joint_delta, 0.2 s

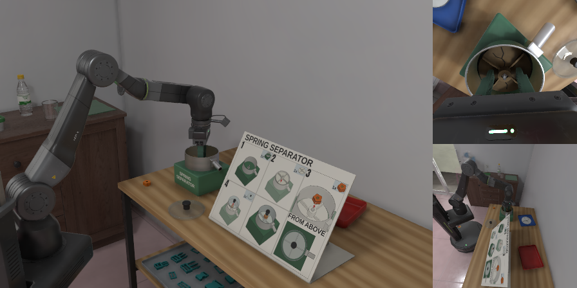R joints 39 42 63 0 75 -136, 473 -424 107, 0 0 -100, -99 -10 0, 43. Torso joints 336. Base. Camera -1028 -827 777, 91 21 -37, 23 -97 0

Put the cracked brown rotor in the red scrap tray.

R500501499500501500464
